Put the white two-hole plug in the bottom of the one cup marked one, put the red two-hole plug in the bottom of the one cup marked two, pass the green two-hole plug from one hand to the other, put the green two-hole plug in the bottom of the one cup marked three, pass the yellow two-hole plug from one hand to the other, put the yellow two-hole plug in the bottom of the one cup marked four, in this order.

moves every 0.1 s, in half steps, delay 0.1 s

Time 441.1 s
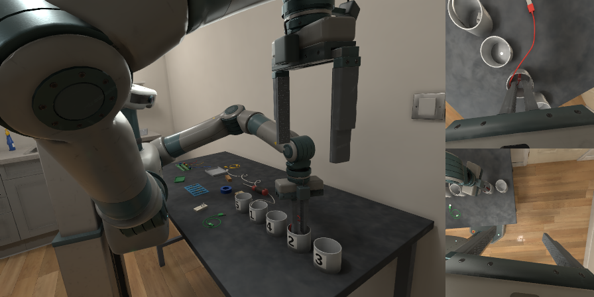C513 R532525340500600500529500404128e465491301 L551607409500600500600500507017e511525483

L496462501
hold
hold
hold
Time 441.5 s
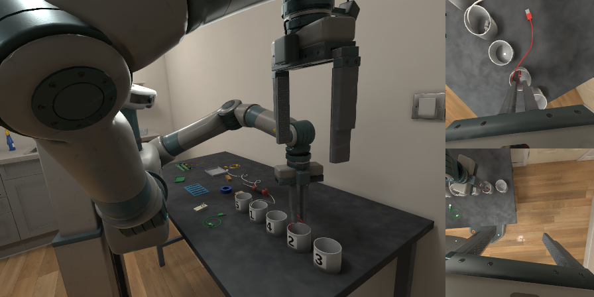C513 R532525340500600500529500404128e465491301 L551599409500600500600500507017e509521483

R497498503500510500478 L479498511500494500503
R497500503500524500460 L456496526500486500500
R497504505500544500475 L420496547501472498500e480448561
R496506507500560500475 L390494564501462498500e469432579
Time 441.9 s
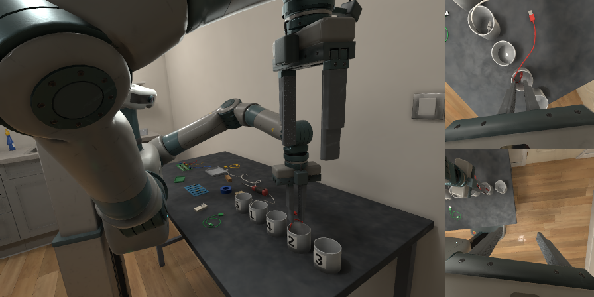C513 R533525340500600500524500403088e465490301 L548599411500600500600500510020e509519485

R497506510500570500500 L367498575500456500500e459426586
R498506508498576499479 L358502579499452502500e454428583
R500508508498578499500 L355508580499452502500e449432576
R500508508501580498478 L358514579499450502500e447434567
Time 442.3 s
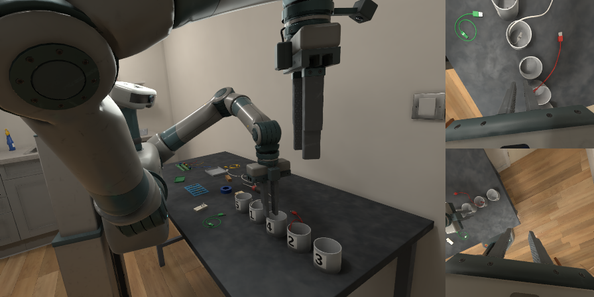C513 R533526341499600500487500401042e461486304 L529598422501600500594499533020e502507499

R500510508501582498500e490484516 L360520579499452502500e446440558
R498510508501584498500e501498502 L362522576499452502500e446442548
R500510508500584500500e506502500 L370528571499456502500e450448534
R500510508500584500500e506502500 L380532566499458504500e455454523
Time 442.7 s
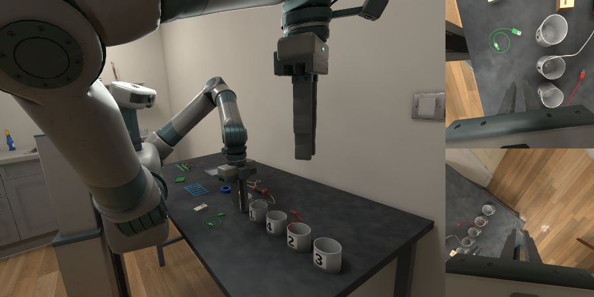C513 R533528343500600500443500418020e458482308 L506601435502600500582499558020e493495510

R500510508500584500500e506500502 L394536559499462504500
R500508508500582500500e510506494 L410536551501466502500
R498506508500570500500e507504498 L432532538501474502500
R498504506500552500500 L454524525501482502500
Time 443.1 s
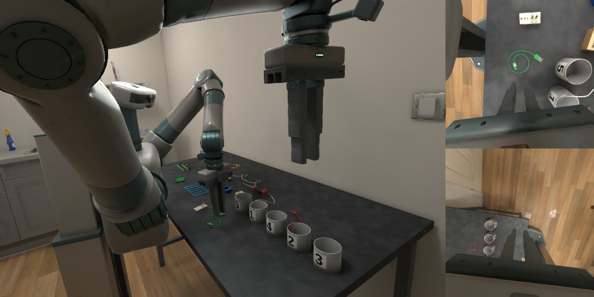C513 R533530344500600500411500455020e459482307 L488607445501600500566500575020e485487512

R499502504500530500500 L473514516
R497500503
hold
hold
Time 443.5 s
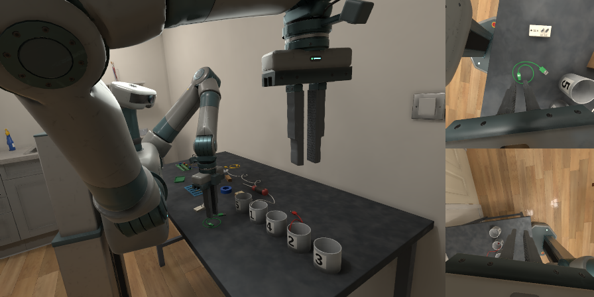C513 R534531344500600500403500477020e459482308 L482611448500600500560500580020e483486511

hold
hold
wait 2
R495496503
R495494505
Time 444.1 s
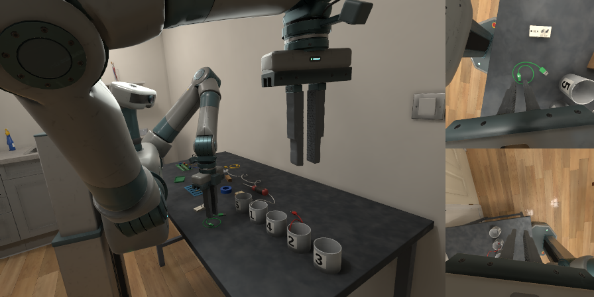C513 R533531344500600500403500477020e459482308 L482611448500600500560500580020e483486511

hold
hold
hold
hold
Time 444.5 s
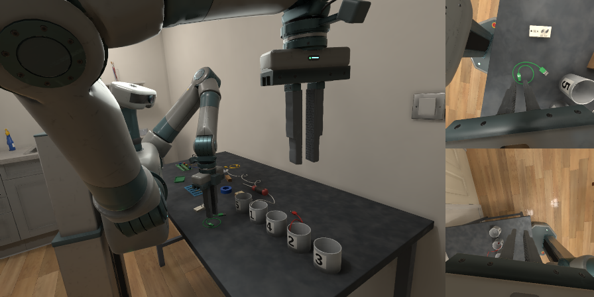C513 R533531345500600500403500477020e459482308 L482611448500600500560500580020e483486511

L498514499
L498530499499502498500
L498548501498504499500
L499556502498504499500
L499548502500504500500
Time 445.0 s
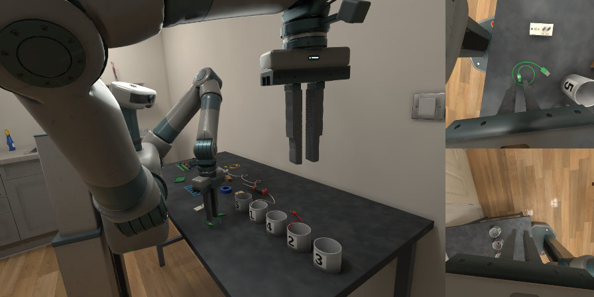C513 R533531345500600500403500477020e459482308 L482615448500600500561500579020e486487508

L499532502
R496498501 L498516501
R496498501
hold
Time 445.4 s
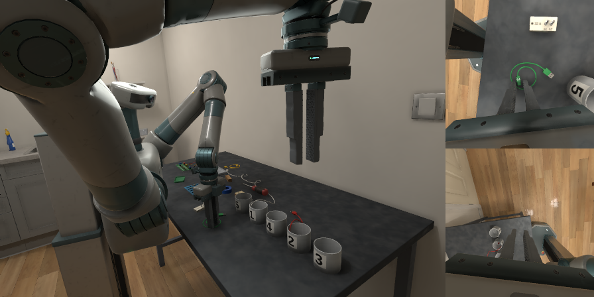C513 R533531345500600500403500477020e459482308 L482621448500600500562500578019e489491504

L498502501500500500480
hold
hold
hold
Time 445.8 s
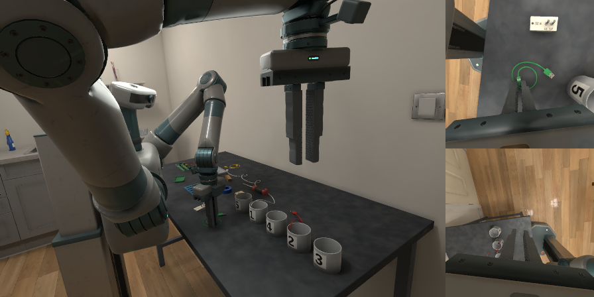C513 R533531345500600500403500477020e459482308 L482621448500600500562500578010e489491504

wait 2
R496498507498512499503e507502498 L501494498
R495498517498526499500e512506495 L504484493
R492502529498548499500e516506496 L512468485500494500500
R490506539498566499500e516502500 L518454478501486502500
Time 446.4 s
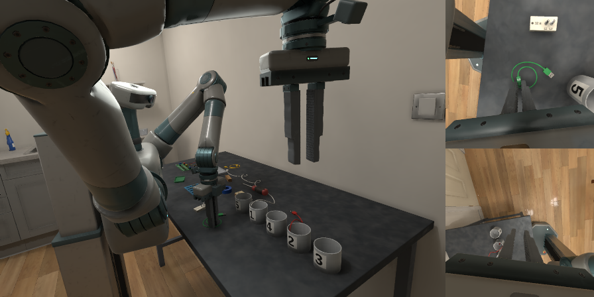C513 R533531346500600500402500483023e459482308 L483621448500600500562500578010e489490504

R488510545498578499500e513496507 L522446473504468507500
R490514547500582500500e517498506 L521444466505454512500
R490518545500584500500e522502504 L523444460507440514500
R492522546500584500500e524504502 L524446457506434516500
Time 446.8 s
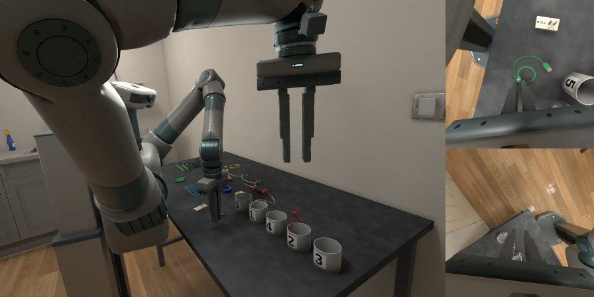C513 R532533352500600498403500523023e461482309 L486613443497600502550500587010e487489506

R491524543498584499500e530508497 L524448455506430518500
R491526543500584500500e527506501 L527450453503430519500
R491526543500584500500e526504503 L529452452501430519500
R491528543500584500500e526502505 L530452450499430520500
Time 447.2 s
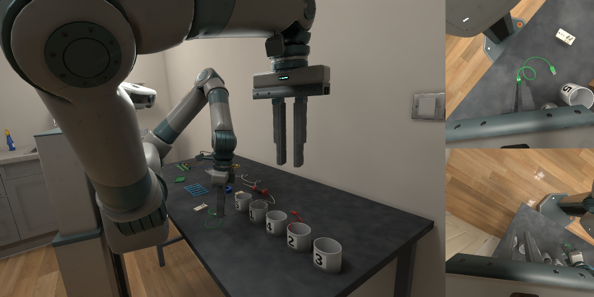C513 R531537359499600498425500566023e465482309 L491604436486599502512500599010e487488503

R489530541499584502500e533510500 L531454446497428520500
R491530541499584502500e531510500 L531454446495428519500
R492532539501584502500e531510500 L534456443492428516500
R492530539499584502500e528506503 L534456443490428516500
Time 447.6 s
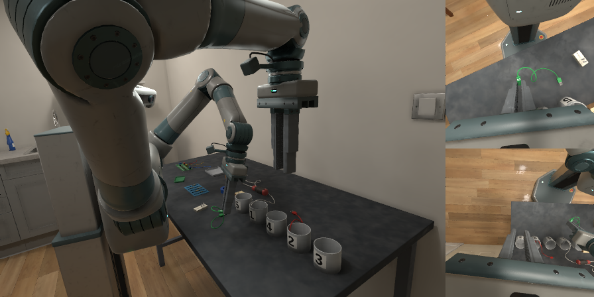C513 R530542366497600498465500594023e470483310 L496596427475597492471500596010e488489502

R489532541500586500500e524504504 L536456441488428515500
R489532541500586500500e524506502 L538456440488428515500
R489532541502584501500e525508500 L541456438486428515500
R490532539501584502500e524508502 L543458439484428512500
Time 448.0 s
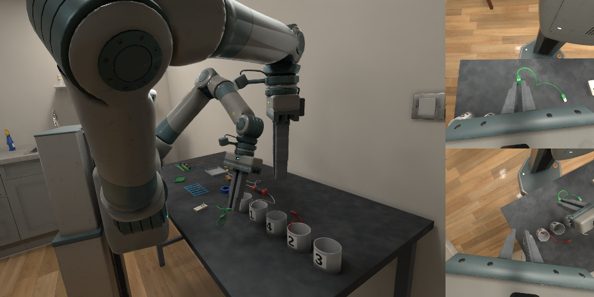C513 R529548373496600500514501599023e473484310 L503589417473593476434500575010e487488502

R490532539501584502500e524508502 L545460437483428510500
R490530539502584501500e524508502 L547460438481428508500
R487530540502584501500e519502505 L549460438480426507500
R487528540502584501500e515500506 L550460436478426505500
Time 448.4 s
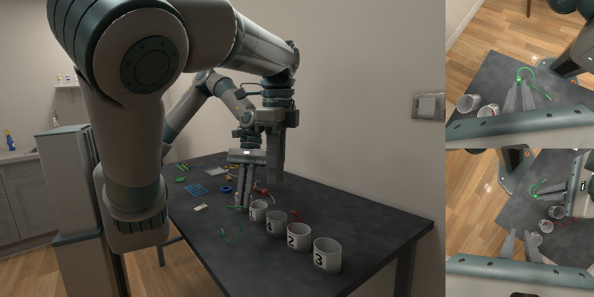C513 R528554379496600502559501581023e477485311 L510583406480588457409500542010e485485501

R486528540502584501500e514498510 L552464437479426503500
R486526540502582501500e517502506 L552464441480428499500
R487520534502568501500e511498507 L546472452482440497500
R490512524502550501500 L534478465486454498500
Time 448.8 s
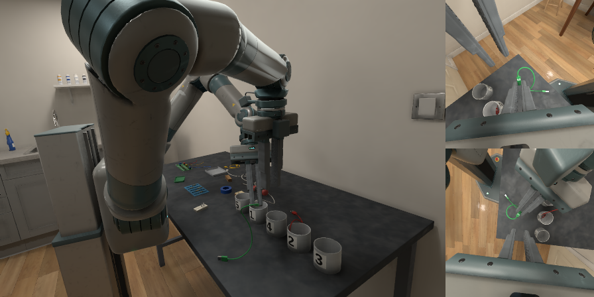C513 R526559386498600505590500543023e479484313 L519577395500582443400500500010e479480496

R492506514502530501500 L520488480492472498500
L508492492
hold
hold
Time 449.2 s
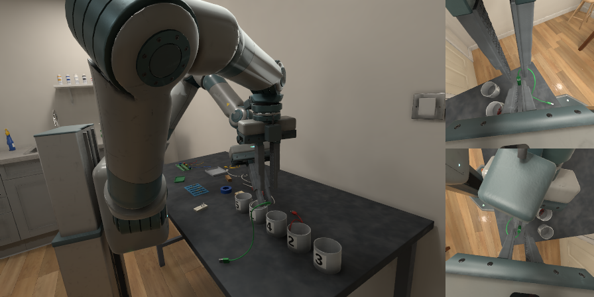C513 R525561389499600506598500522023e479483314 L524574391513579440402500479010e474476491

hold
hold
hold
hold
